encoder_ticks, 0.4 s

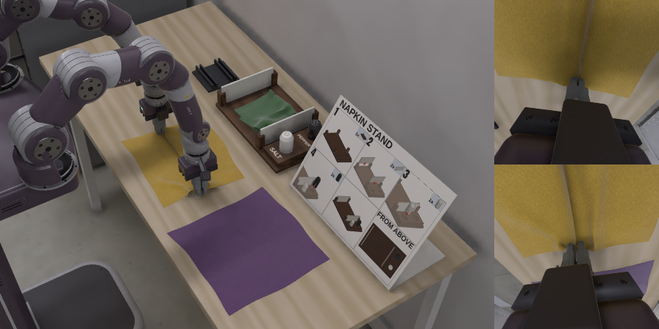R joints -2 48 39 79 -9 14 -77, 437 -186 14, 0 -4 -100, 100 -5 0, 8. L joints -15 44 53 59 -6 24 -73, 450 93 14, 0 4 -100, -100 5 1, 2. Torso joints 788. Base. Camera -108 -1320 1404, 36 59 -72, 85 -52 0
2027,2593,2492,2950,1947,2209,1174,8,1875,2548,2654,2721,1981,2327,1223,2,788,0,0,2048

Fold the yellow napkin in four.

2028,2580,2494,2961,1944,2210,1177,6,1874,2532,2660,2734,1983,2327,1227,0,788,0,0,2048
